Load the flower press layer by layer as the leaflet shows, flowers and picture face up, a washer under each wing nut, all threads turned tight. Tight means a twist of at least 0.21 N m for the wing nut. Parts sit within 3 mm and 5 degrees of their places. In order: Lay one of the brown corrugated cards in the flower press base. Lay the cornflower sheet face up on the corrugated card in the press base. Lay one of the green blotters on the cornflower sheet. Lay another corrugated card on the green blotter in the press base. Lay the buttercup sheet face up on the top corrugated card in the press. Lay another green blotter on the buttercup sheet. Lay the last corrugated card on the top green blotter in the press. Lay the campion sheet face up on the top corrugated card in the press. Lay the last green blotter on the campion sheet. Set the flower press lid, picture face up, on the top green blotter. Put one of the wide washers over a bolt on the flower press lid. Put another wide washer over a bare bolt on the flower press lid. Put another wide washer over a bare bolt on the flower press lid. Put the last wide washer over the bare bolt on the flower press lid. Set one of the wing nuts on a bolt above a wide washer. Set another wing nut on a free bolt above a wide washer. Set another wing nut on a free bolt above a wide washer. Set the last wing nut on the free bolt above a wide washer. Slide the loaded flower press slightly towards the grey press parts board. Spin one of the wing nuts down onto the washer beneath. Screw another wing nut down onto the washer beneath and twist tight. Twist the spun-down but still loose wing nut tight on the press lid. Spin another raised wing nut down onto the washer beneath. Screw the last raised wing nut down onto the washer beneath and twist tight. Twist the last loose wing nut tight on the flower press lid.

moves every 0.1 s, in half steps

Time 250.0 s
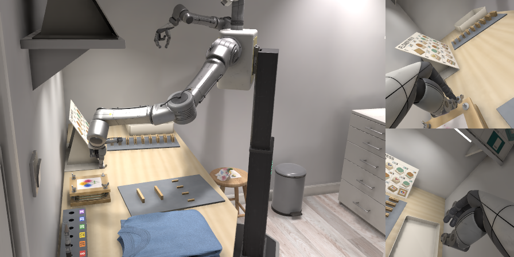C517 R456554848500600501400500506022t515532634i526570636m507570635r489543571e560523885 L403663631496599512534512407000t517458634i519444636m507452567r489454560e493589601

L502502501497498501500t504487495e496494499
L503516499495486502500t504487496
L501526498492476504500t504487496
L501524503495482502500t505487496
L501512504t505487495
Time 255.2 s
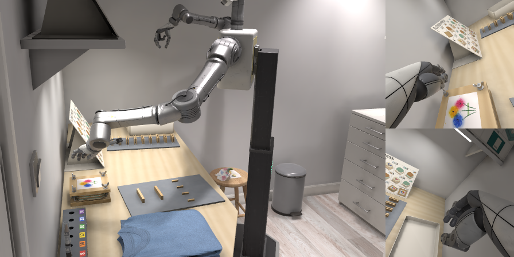C517 R456554848500600501400500506022t515532634i526570636m507570635r489543571e560523885 L398659613492598516565517426012t529404606i521375629m504377635r481363621e498586597

Lt494547483i495583514m502592462r508603478
Lt495541481i500558499m503554449r507575449
Lt498519485r504527452
Lt500504495i501510497m501503490
Lt500503498i500503499m500500494r500500492
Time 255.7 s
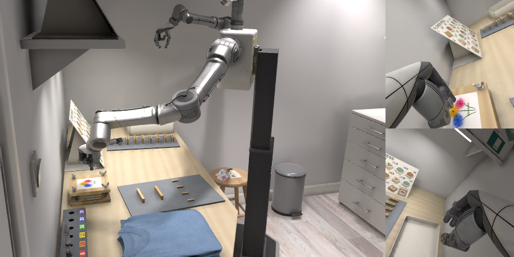C517 R456554848500600501400500506022t515532634i526570636m507570635r489543571e560523885 L398659613492598516565517426000t523450588i519448634m507453585r489456574e498586597

L502500501i500503499r500500497
L502520501m500500497
L499540502i500501500
L499548502e476520525
L499548502i500498501
